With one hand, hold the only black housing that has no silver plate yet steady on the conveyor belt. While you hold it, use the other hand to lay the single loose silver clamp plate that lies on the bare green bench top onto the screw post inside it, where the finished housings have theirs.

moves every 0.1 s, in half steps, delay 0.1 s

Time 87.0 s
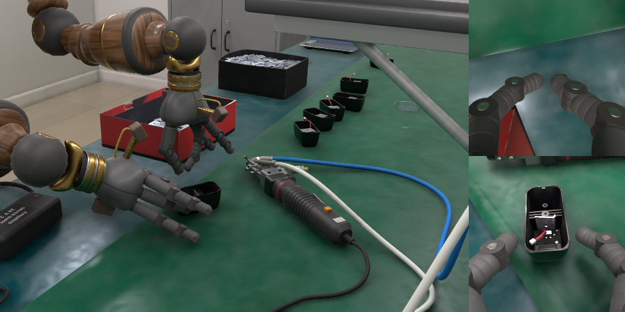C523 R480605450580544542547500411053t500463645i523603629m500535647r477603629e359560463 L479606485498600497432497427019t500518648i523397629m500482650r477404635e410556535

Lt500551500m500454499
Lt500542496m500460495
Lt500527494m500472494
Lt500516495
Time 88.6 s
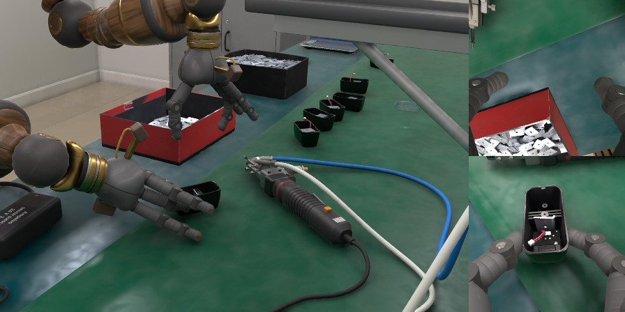C523 R481606451580544542547500411034t500472645i523594636m500524646r477594636e359560463 L490587488500600496416498445075t500553645i523397629m500461642r477397629e420551536

R500492500498498502500i500493504r500493504 L531486513500524498500t500491497m500511489
R502486498495494507500i500495503r500493504 L531486511500522498500t500490494m500510494
R504478498489488515500i500494503r500493504 L525490510500520498500t500490491m500503498
R506472497484480524500i500493504r500493504 L521490508498516496500t500490488m500504499
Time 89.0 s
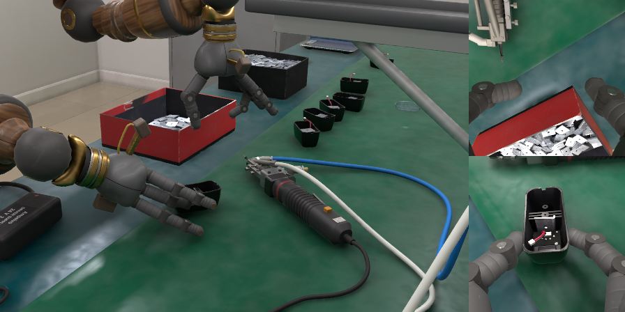C523 R481603450575550544551499414034t500473645i523587640m500524646r477586641e361559462 L497585491501600496408499460052t500542641i523397629m500473631r477397629e426548538

R506468497477474532500r500493504 L515492507498512498500t500488488
R506468495471468535500i500494503r500494503 L512494505500510498500t500490492
R507474493461458510500 Lt500492496
R509480491454448478500 L502498502500502500500t500500502m500501500
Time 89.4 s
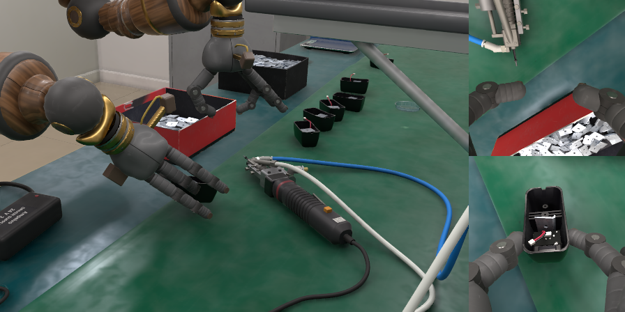C523 R482597449553572545571491430034t500473645i523580644m500524646r477579645e373550458 L500584492502600495405500467037t500530629i523397629m500475630r477397629e428547539

R510490495448448454500i500498501 Lt500503504i500502502m500506498r500501501
R510494495447454441500 Lt500499500i500500499m500501500r500500499
R508502497448458440500 L498498500t500496498
R510504495449462444500 Lr500499499
